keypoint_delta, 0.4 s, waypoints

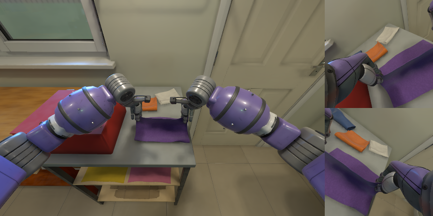R 102 415 383, 0 99 -15, 3 15 99, 0, tips 15 41 125, 23 51 126, 4 50 126, -12 47 122. L -111 414 393, -1 99 -15, -3 -15 -99, 0, tips 15 -42 124, 21 -53 126, 4 -48 126, -12 -47 122. Base. Head 0 42. Camera 1344, 0 67 74, 100 0 0

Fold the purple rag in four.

R501537557498480443498489441t502521491i496487494m501493496 L501537558499479445499489442t502480492i498515494m500507496
